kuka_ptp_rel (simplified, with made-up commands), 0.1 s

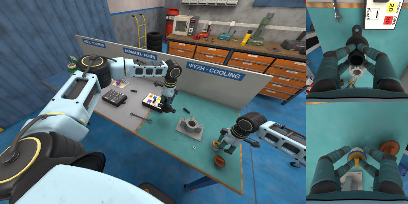R joints 84 41 -102 93 84 -73 -124, 495 -183 936, 0 0 -100, -100 6 0, 28, tips 19 -22 131, 19 22 131, -19 12 128, -19 -12 128. L joints 98 35 -104 84 97 -82 -133, 537 172 1044, 0 1 -100, 100 -1 0, 1, tips 20 7 130, 19 -10 130, -19 -14 130, -19 13 130. Torso joints 790. Base. Head 29 46. Camera 125 39 1491, 61 34 -72, 49 -87 0

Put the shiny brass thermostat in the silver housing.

R: GRIP(27.6)
L: GRIP(0.0)
